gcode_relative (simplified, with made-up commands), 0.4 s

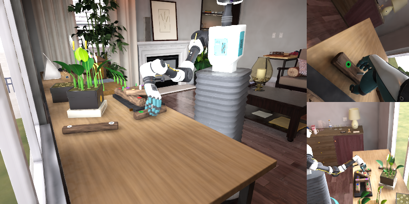R 659 -129 24, 29 -16 -94, 27 96 -8, 60, tips 15 9 124, 21 84 125, 4 84 125, -12 85 122, -27 87 110. Base. Camera 1354 461 383, -73 -60 -32, -63 78 -2

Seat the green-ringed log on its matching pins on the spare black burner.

G91 G1 X0.0 Y0.0 Z-1.1 A0.0 B0.0 C0.0 S45.2
M100 (thumb) -0.1 12.1 0.0
M100 (index) 0.0 -12.7 0.0
M100 (middle) 0.0 -12.2 0.0
M100 (ring) 0.0 -12.5 0.0
M100 (little) 0.2 -11.6 -0.1
